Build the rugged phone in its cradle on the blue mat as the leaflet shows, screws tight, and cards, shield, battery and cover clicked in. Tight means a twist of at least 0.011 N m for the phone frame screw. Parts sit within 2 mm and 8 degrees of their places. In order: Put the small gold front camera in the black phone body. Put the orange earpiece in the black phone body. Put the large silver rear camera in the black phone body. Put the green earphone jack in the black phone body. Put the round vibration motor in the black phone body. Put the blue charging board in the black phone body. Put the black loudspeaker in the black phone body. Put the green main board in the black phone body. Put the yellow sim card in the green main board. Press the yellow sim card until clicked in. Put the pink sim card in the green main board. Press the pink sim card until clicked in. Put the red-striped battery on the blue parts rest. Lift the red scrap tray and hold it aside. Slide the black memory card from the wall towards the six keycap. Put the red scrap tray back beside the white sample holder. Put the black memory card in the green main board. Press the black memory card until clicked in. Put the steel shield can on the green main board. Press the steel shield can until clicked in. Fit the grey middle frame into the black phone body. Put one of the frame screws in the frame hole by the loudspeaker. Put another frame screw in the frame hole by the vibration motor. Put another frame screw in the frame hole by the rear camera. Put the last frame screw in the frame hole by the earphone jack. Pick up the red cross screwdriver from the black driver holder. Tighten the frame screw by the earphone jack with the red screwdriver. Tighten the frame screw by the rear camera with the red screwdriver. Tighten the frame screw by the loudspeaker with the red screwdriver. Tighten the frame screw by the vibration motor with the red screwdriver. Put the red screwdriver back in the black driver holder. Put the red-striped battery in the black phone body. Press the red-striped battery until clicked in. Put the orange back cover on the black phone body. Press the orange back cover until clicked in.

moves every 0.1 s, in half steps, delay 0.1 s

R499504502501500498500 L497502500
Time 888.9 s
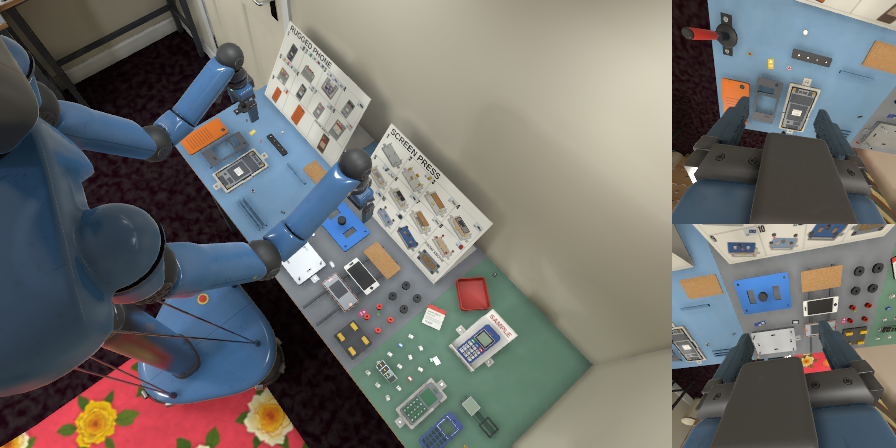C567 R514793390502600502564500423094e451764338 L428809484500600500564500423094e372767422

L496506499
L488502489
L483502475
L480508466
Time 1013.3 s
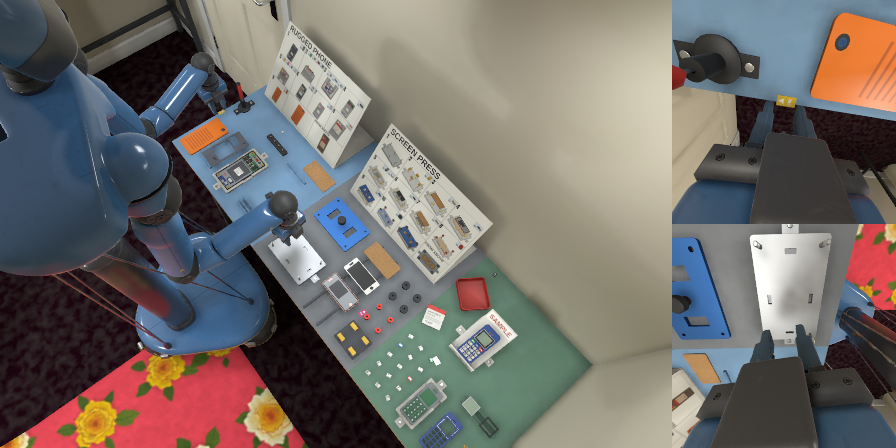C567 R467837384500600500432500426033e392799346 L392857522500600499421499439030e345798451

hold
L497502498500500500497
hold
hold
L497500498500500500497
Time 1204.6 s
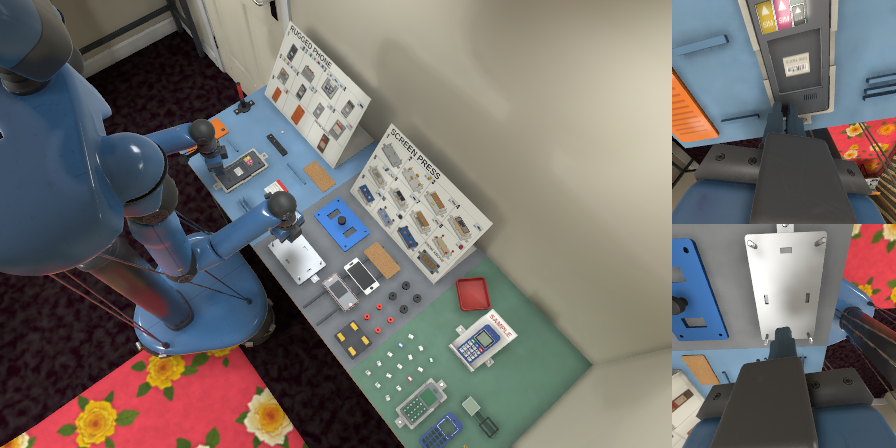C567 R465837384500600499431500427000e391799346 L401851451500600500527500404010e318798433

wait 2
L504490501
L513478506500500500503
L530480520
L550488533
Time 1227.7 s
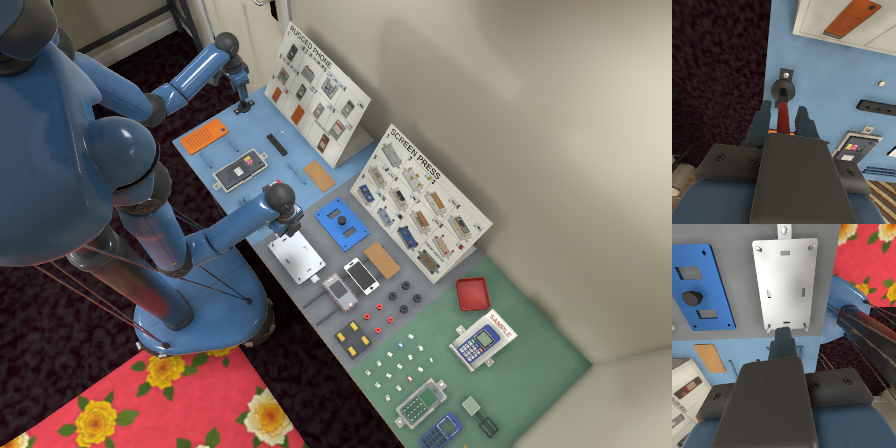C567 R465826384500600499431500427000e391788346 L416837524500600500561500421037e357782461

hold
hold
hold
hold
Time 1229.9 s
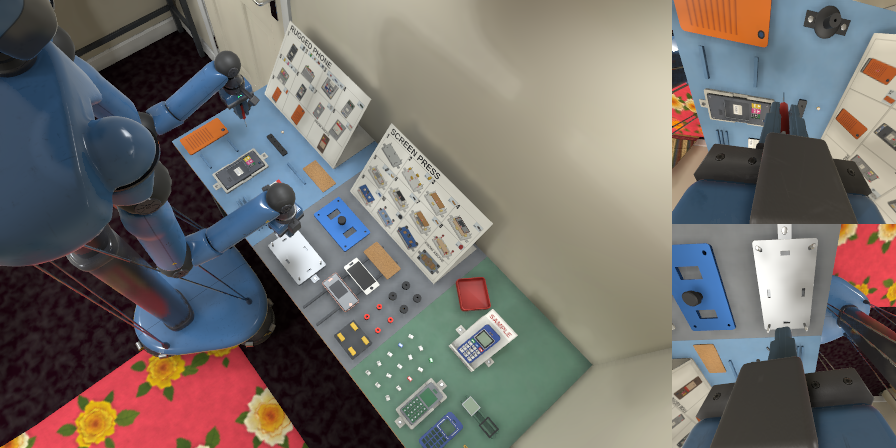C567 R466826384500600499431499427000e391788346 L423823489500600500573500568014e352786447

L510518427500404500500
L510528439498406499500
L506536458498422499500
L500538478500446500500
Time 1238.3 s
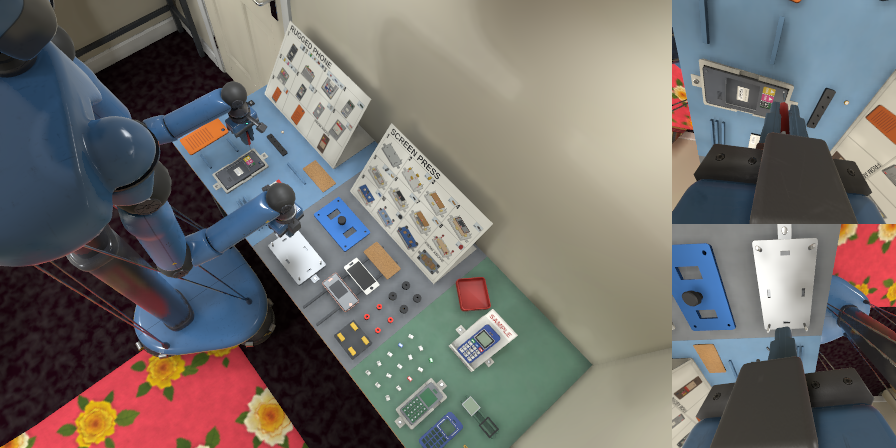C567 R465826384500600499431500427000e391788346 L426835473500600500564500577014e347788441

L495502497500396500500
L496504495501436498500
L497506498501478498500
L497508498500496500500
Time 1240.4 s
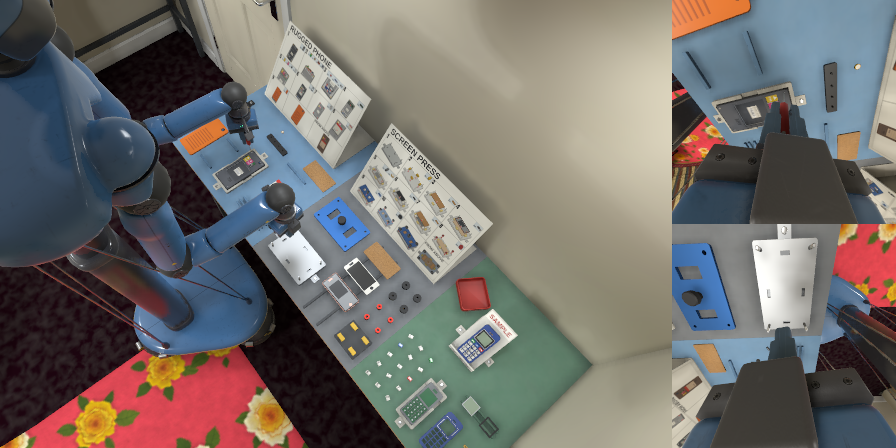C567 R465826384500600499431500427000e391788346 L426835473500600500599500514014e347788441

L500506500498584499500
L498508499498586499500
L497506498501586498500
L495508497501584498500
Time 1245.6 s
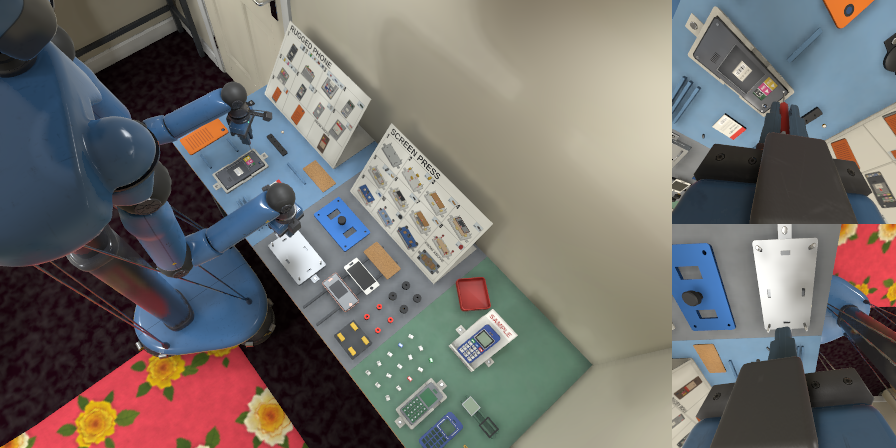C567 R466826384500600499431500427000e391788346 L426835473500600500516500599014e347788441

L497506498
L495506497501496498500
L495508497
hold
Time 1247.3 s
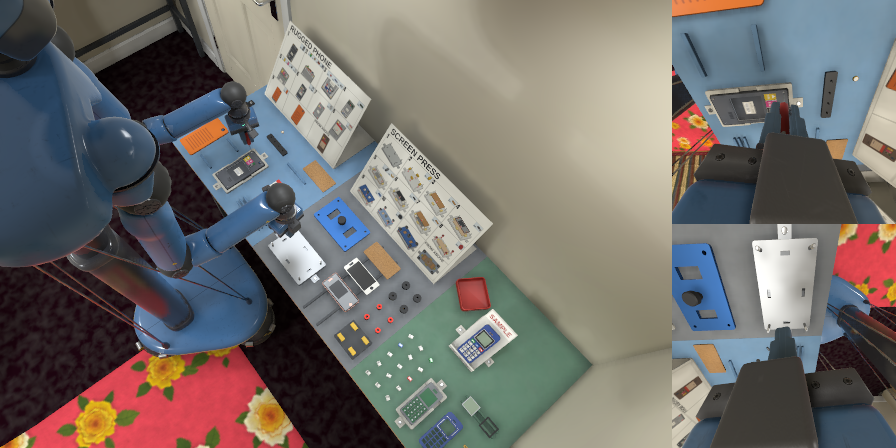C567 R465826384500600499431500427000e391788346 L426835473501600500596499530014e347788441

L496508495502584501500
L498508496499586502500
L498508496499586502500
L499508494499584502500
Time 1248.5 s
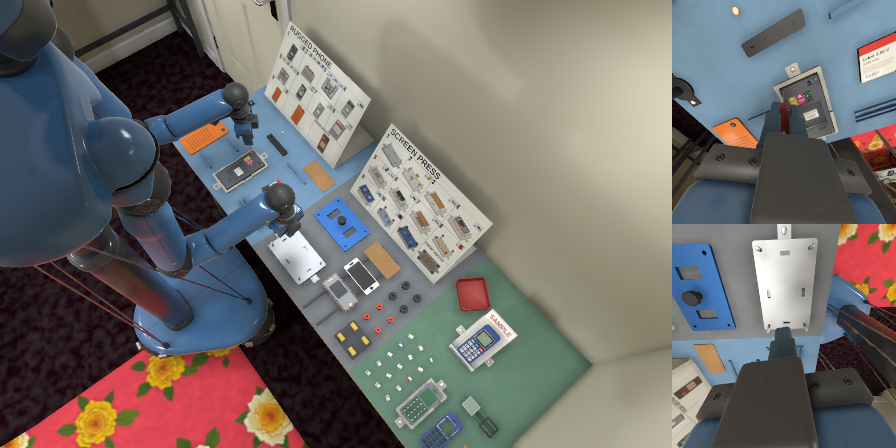C567 R465826384500600499431500427000e391788346 L427835473500600500496500400014e348788441

L494508498500586500500
L492508497500586500500
L493508496502584501500
L493508496502584501500
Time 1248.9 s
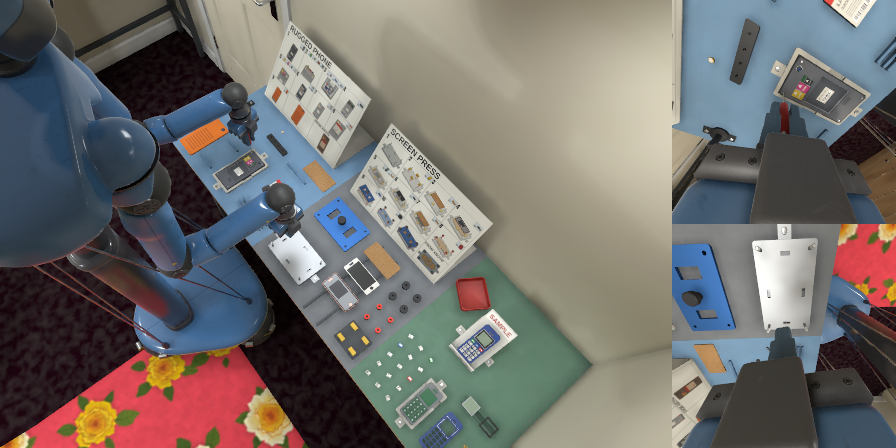C567 R466826384500600499431500427000e391788346 L427835472501600499437500422014e347788441

L495508497501586503500
L495508497501586503500
L494508498500584500500
L494508498500584500500
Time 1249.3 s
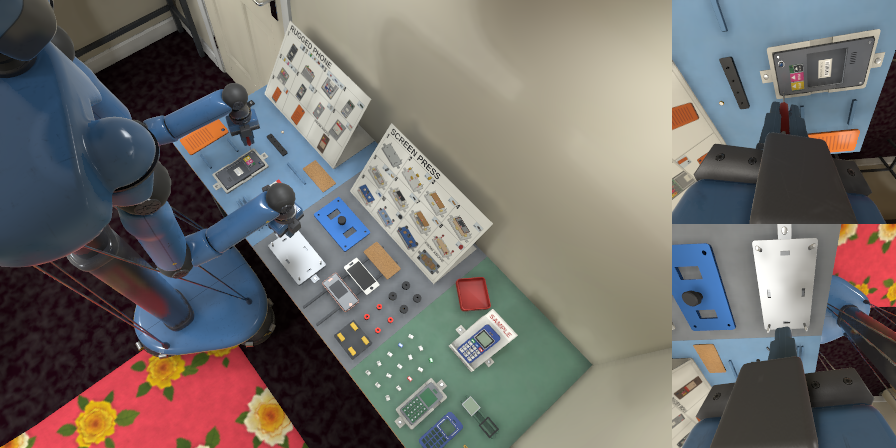C567 R465826384500600499431500427000e391788346 L427835472500600500403500475014e348788441

L494508498500586500500
L495508497502580501500
L497508498502550501500
hold
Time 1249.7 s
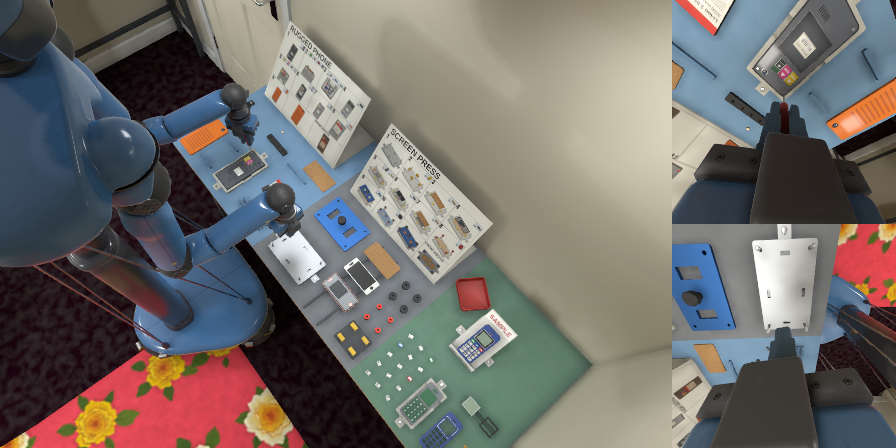C567 R465826384500600499431500427000e391788346 L426835472500600500407500536014e347788441

hold
hold
L498496499
L498492499500494500500
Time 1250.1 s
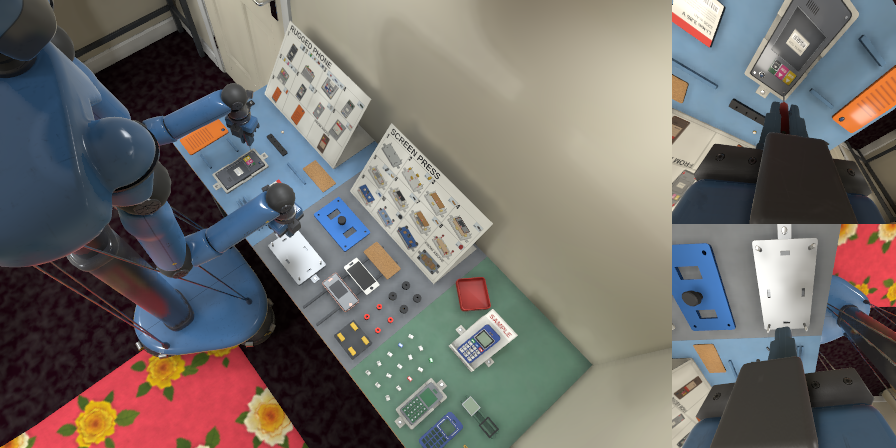C567 R465826384500600499431500427000e391788346 L426835472500600500409500542014e347788441

L499494497500454500500
L499500497500410500500
L499502497500392500500
L499502497500388500500
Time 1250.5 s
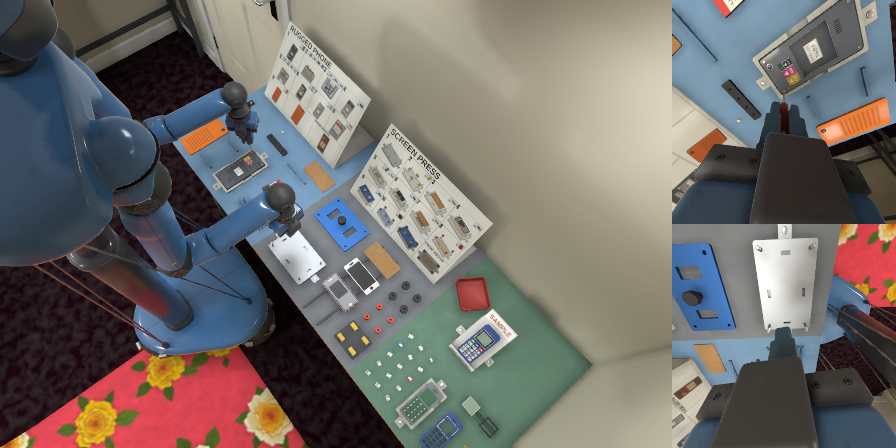C567 R466826384500600499431499427000e391788346 L427834472500600500400500498014e348788441

L499502497500388500500
L498502499500388500500
L498502499500388500500
L498502499500388500500
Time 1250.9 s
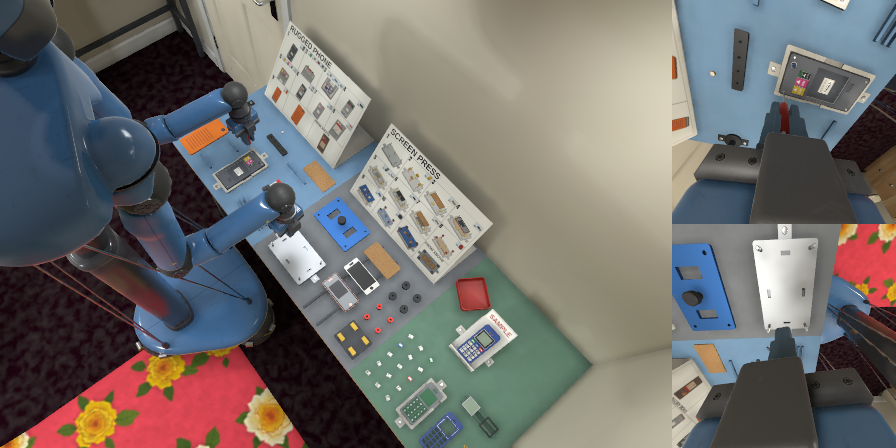C567 R466826384500600499431500427000e391788346 L427834472500600500437500423014e348788441

L498502499500388500500
L498502499500388500500
L497502501500388500500
L497502501500388500500
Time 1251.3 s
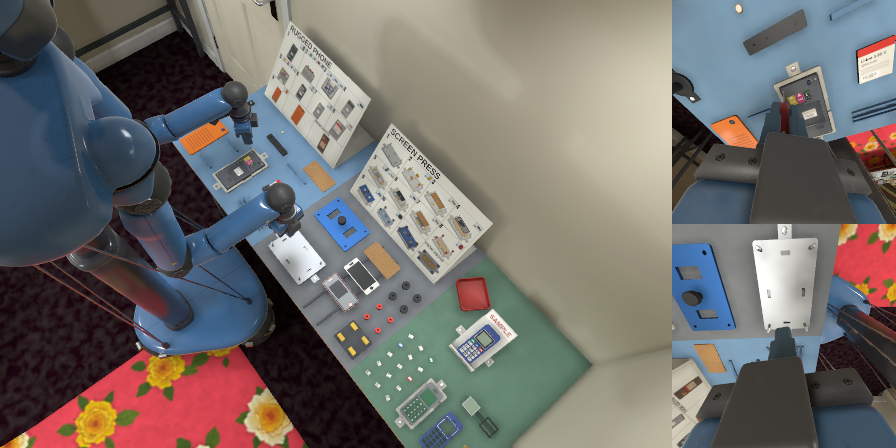C567 R466826384500600499431500427000e391788346 L427834473500600499517499402014e348788441

L497502501500386500500
L496500499500386500500
L497500498500388500500
L495502497500388500500
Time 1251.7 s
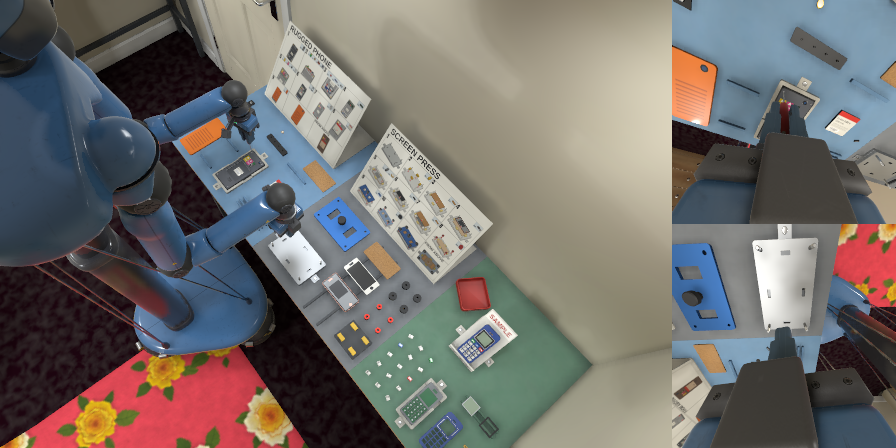C567 R466826384500600499431499427000e391788346 L427834473500600499586499450014e348788441

L495502497500388500500
L496502499500388500500
L497502498500388500500
L496502495502386501500
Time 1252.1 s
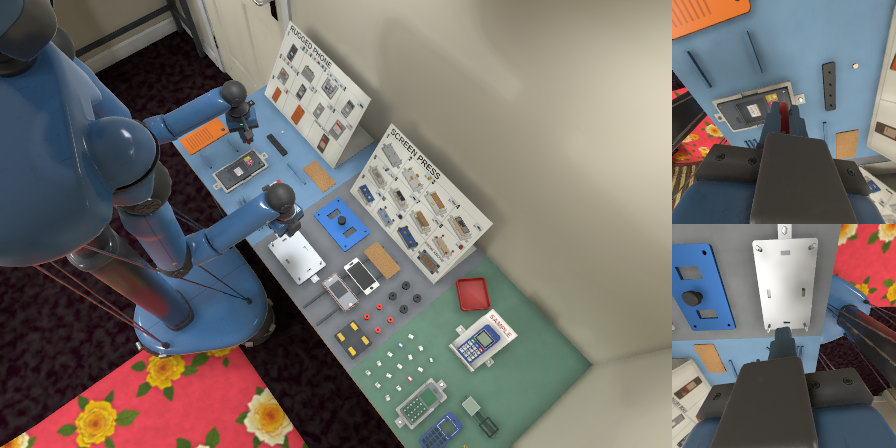C567 R466826384500600499431500427000e391788346 L427834473500600500595500533014e347788441

L496502495502388501500
L498502496500388500500
L498502496500386500500
L497500498500394500500
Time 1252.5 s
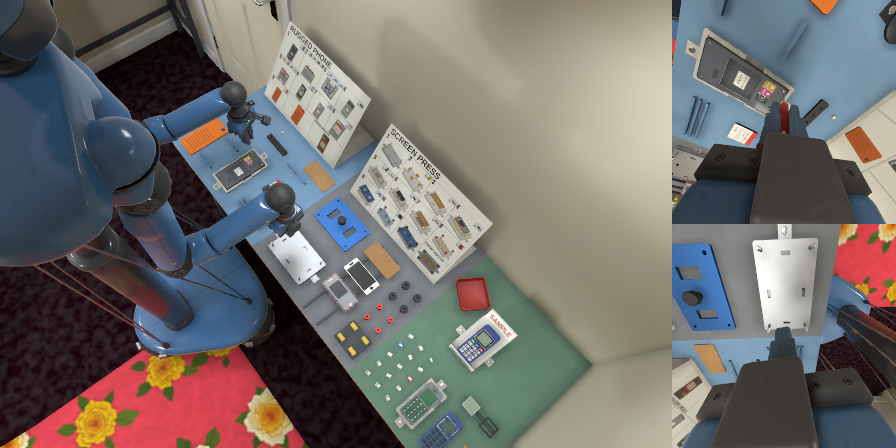C567 R466826384500600499431500427000e391788346 L426834473500600500536500593014e347788441

L495502497501436498500
L495502497501478498500
hold
hold
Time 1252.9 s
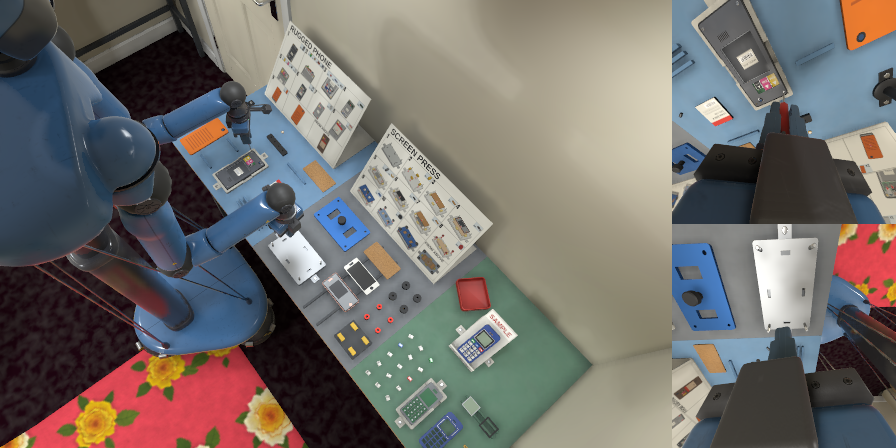C567 R466826384500600499431500427000e391788346 L426834473500600500497500600014e347788441

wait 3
L499506497
L499508497
L498508496
L498508496
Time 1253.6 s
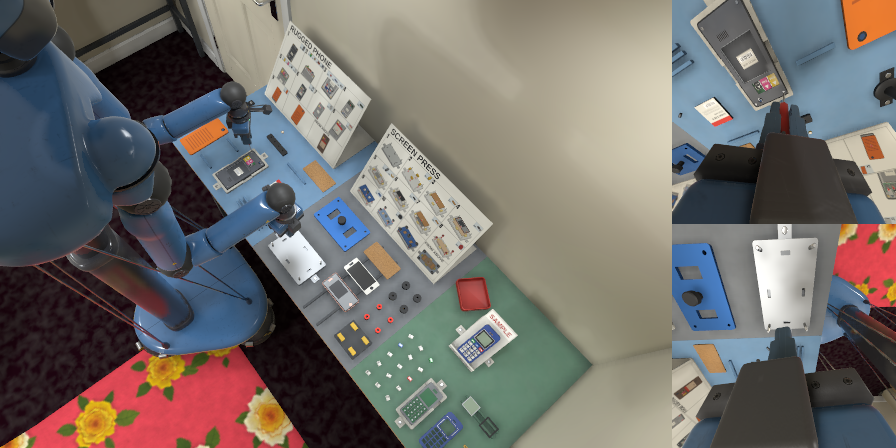C567 R466826384500600499431500427000e391788346 L426835473500600500497500600014e347788441

L497508498
L497508498
hold
hold
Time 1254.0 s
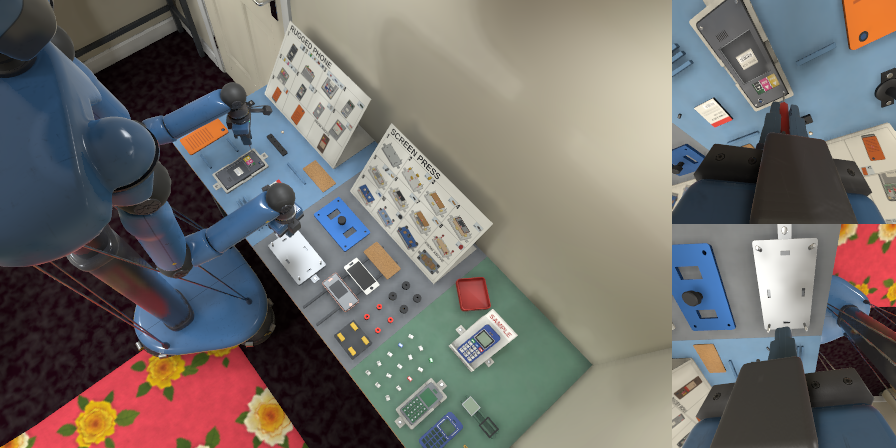C567 R465826384500600499431500427000e391788346 L426835473501600500497500600014e347788441

L498508499499506502500
L500508500499536502500
L499508502500566500500
L497508501501580498500
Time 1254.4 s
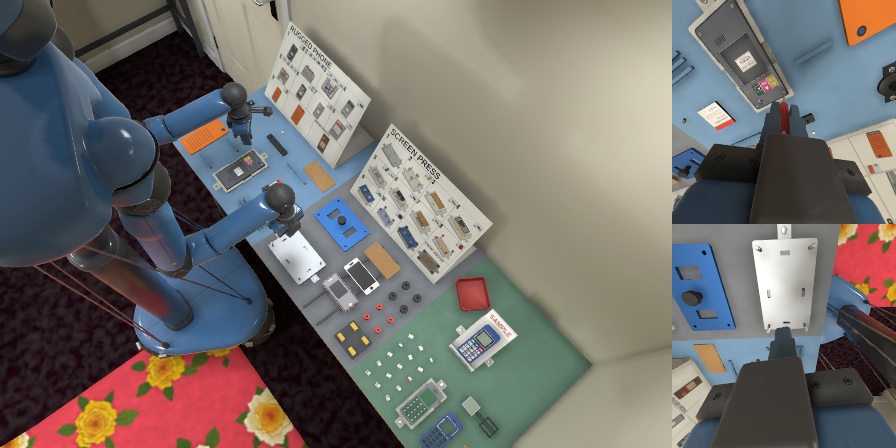C567 R465826384500600499431500427000e391788346 L426835473500600500509500600014e347788441

L497508501501584498500
L497508501500584500500
L497508501500584500500
L498508499500584500500
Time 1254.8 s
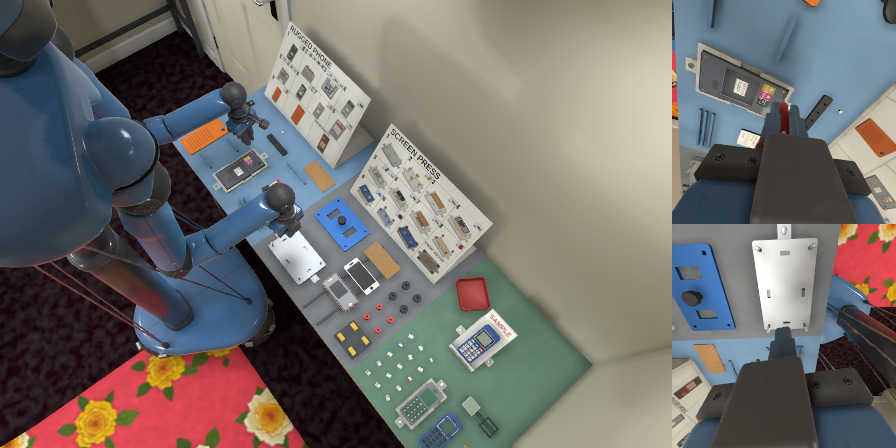C567 R465826384500600499431500427000e391788346 L426835473500600500565500576014e347788441

L498508496502584501500
L499506494502584501500
L498506496500584500500
L499508497498584499500
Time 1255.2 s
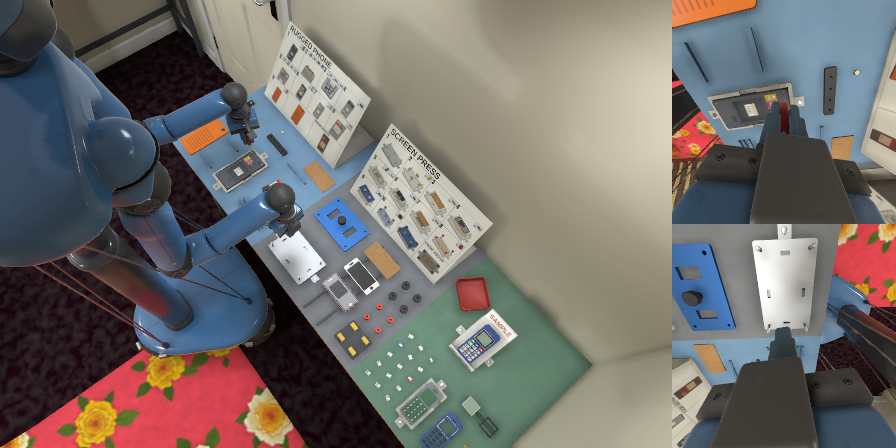C567 R465826384500600499431500427000e391788346 L427835473500600501598500522014e347788441

L501508496500584500500
L501508496500584500500
L501506498498584499500
L500508500498584499500
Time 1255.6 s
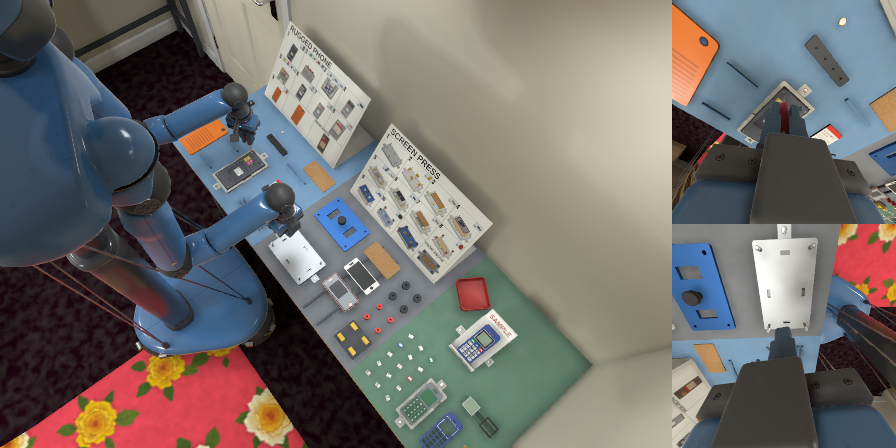C567 R465826384500600499431500427000e391788346 L427835473500600500592500460014e348788441

L499508497500584500500
L497508498501584498500
L497506498501584498500
L497508498500584500500
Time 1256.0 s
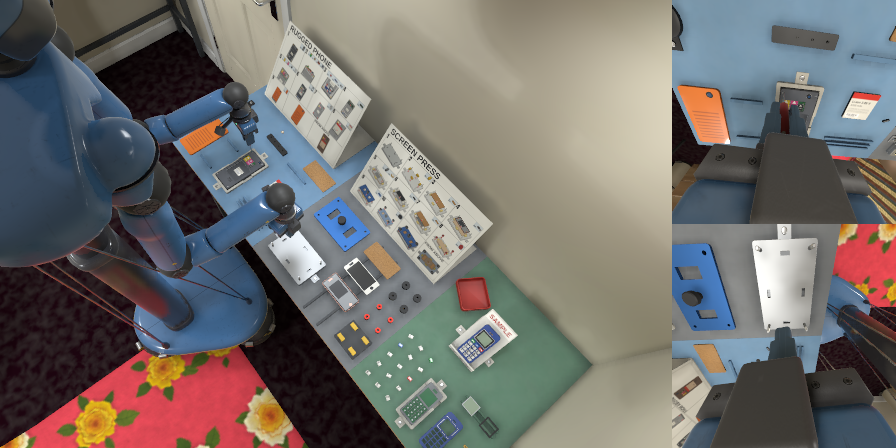C567 R465826384500600499431500427000e391788346 L427835473500600500549500413014e348788441

L497508498500584500500
L497508498500584500500
L497508493502584501500
L497508493503584499500
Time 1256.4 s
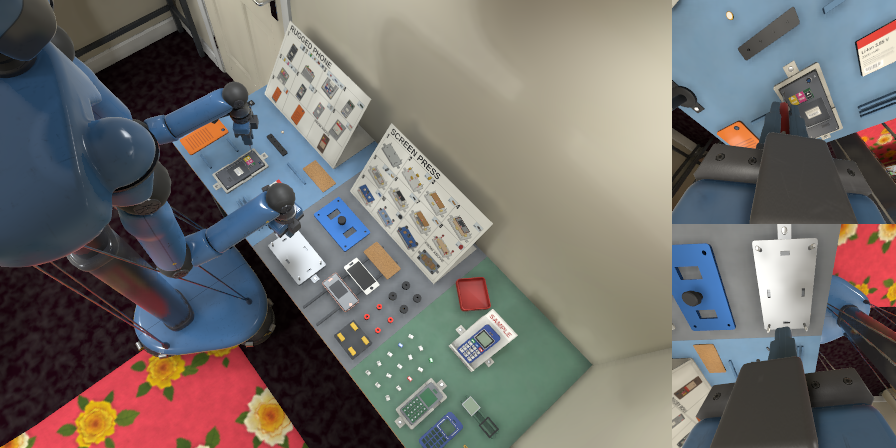C567 R465826384500600499431500427000e391788346 L427835473500600499488499401014e348788441

L496508495500584500500
L498508496498584499500
L498508496498584499500
L498508496500584500500
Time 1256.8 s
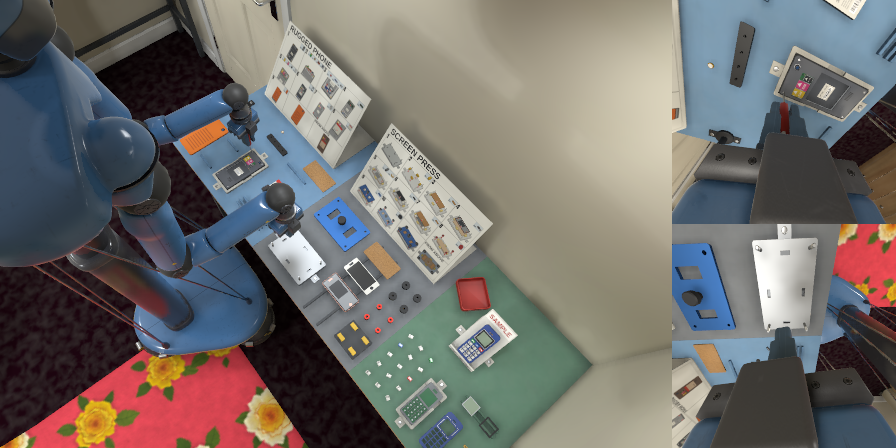C567 R465826384500600499431500427000e391788346 L427835472499600500431500427014e348788441

L498508496500584500500
L497506498498584499500
L497508498498584499500
L497508498498584499500
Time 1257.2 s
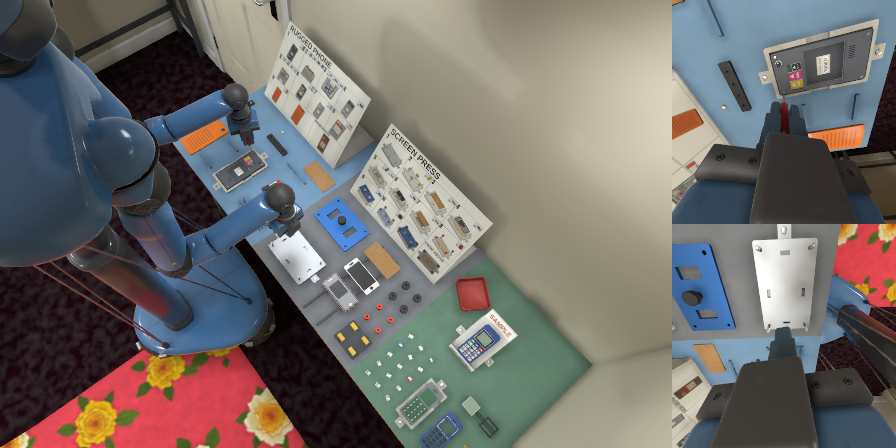C567 R465826384500600499431500427000e391788346 L427835472499600500402499482014e348788441

L495508497501584498500
L495508497501566498500
L498508496500532500500
hold
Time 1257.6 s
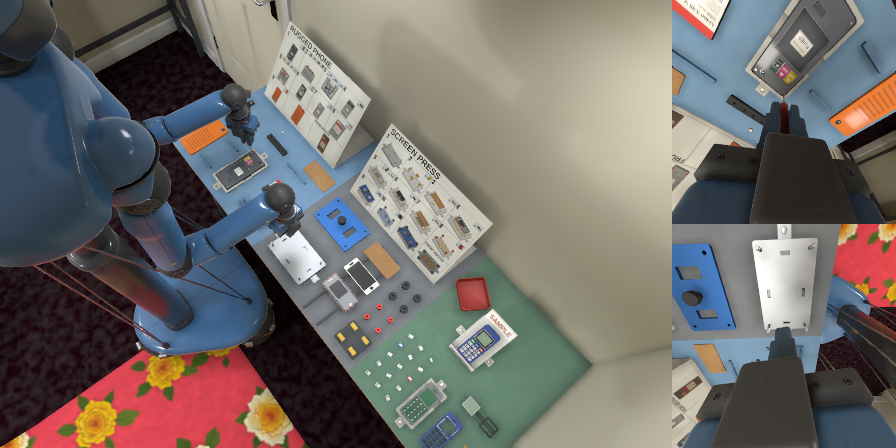C567 R465826384500600499431500427000e391788346 L426835472500600501408500539014e347788441

hold
L497498498
L497498498498492499500
L499500497498452499500
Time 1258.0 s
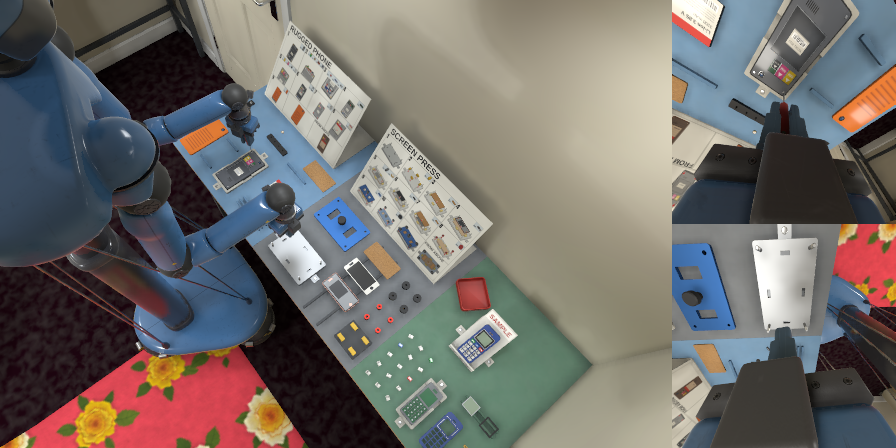C567 R465826384500600499431500427000e391788346 L426835472500600501410499543014e347788441

L501502496500410500500
L499502497500392500500
L499502497500390500500
L499502497500388500500
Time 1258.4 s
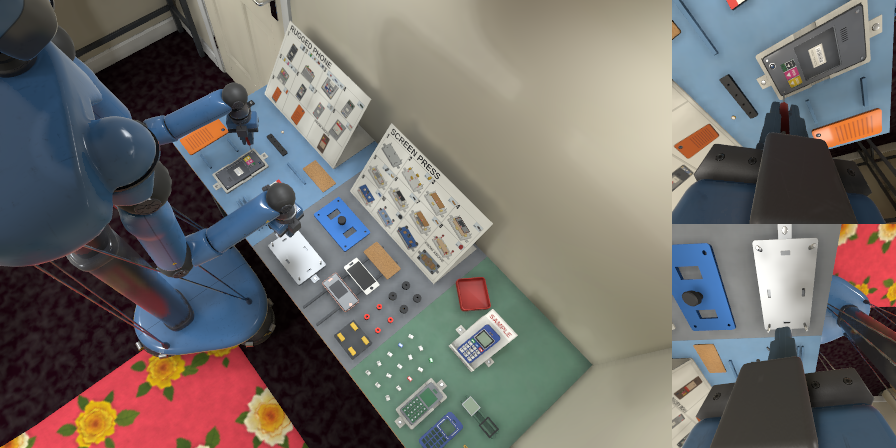C567 R466826384500600499431500427000e391788346 L427835472500600500401500487014e347788441

L498502499500388500500
L498502499500388500500
L498502499500388500500
L500500500500388500500
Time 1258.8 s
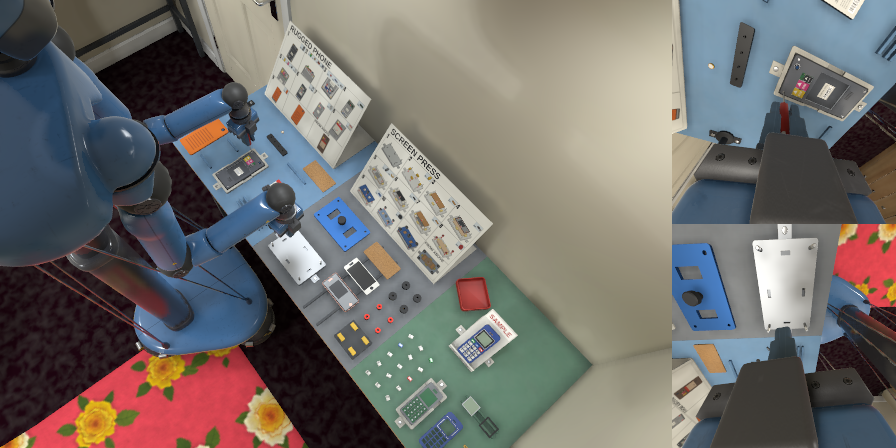C567 R466826384500600499431500427000e391788346 L427835472500600500446500416014e348788441

L498500499500386500500
L498502499500386500500
L497502501500388500500
L497502501500388500500
